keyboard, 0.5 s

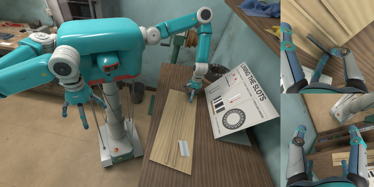R -197 421 321, 0 100 0, 95 0 31, 126, tips 0 -73 123, 72 0 123, 0 72 123, -72 0 123. L 387 676 685, 4 100 0, -93 4 36, 7, tips 0 16 123, 96 0 108, 0 -4 121, -99 0 106. Base. Camera 1605, 2 71 71, 100 -3 0

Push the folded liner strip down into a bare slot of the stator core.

L> d13 r45 w14 k3 j3 x1 thumb 0 -2 1 middle 0 -3 2
